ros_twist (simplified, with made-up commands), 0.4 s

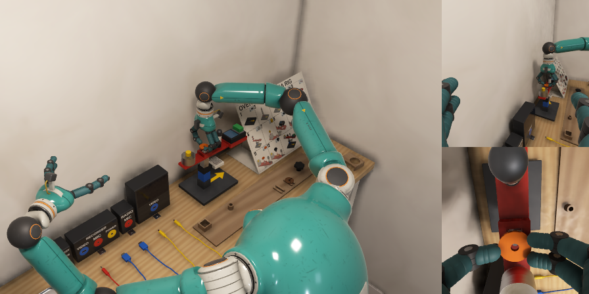R 555 -191 210, -1 4 -100, -100 1 1, 26, tips 0 -24 130, 12 20 131, -12 19 131. L 467 343 469, 50 -87 -7, -87 -49 -11, 126, tips 0 75 145, 12 -74 147, -12 -74 147. Base. Camera -445 738 1297, 55 -56 -62, -70 -71 2

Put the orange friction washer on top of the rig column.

right_twist: {linear: {x: 0.001, y: 0.001, z: -0.032}, angular: {x: 0.00, y: 0.00, z: 0.00}}
right_gripper: {position: 0.011}
right_thumb: {thumb_x: 0.000, thumb_y: 0.000, thumb_z: 0.000}
right_index: {index_x: 0.000, index_y: 0.000, index_z: 0.000}
right_middle: {middle_x: 0.000, middle_y: 0.000, middle_z: 0.000}
left_twist: {linear: {x: 0.000, y: 0.000, z: 0.000}, angular: {x: 0.00, y: 0.00, z: 0.00}}
left_gripper: {position: 0.126}
left_thumb: {thumb_x: 0.000, thumb_y: 0.000, thumb_z: 0.000}
left_index: {index_x: 0.000, index_y: 0.000, index_z: 0.000}
left_middle: {middle_x: 0.000, middle_y: 0.000, middle_z: 0.000}
cmd_vel: {linear: {x: 0.000, y: 0.000}, angular: {z: 0.000}}
